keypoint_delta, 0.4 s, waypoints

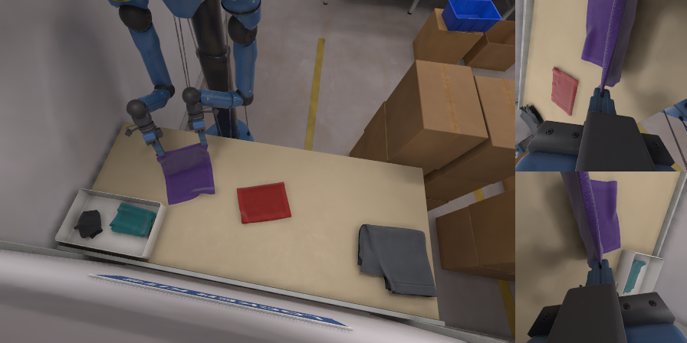R -447 1002 553, 21 87 -45, 26 -49 -83, 5. L -253 1002 612, 11 87 -48, -26 49 83, 4. Base. Camera 1186, 0 91 42, 100 0 0

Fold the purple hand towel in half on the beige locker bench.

R504506466493507517491515523 L506506463493507517491515523 B500500500
